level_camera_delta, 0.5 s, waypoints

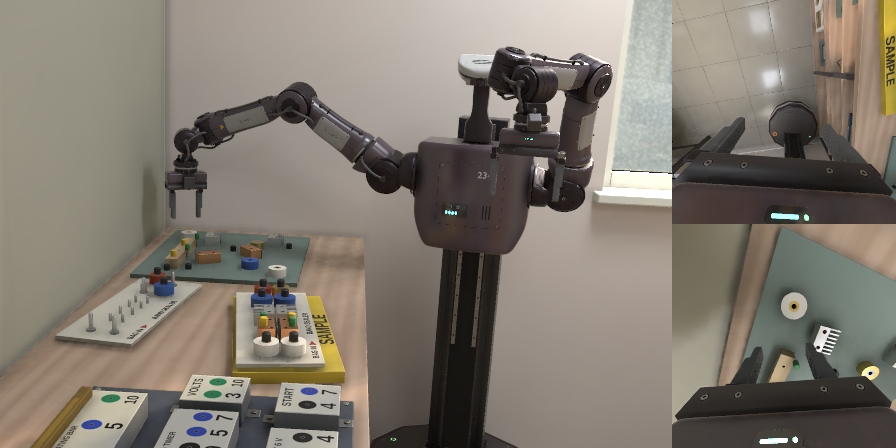R -408 458 2077, 0 100 -1, 91 0 41, 61. L 383 242 1442, 0 100 0, -96 0 28, 110. Base. Camera 560, 1 22 98, 100 -5 0

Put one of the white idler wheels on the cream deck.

R498526560500500500500 L500500500 B500500500
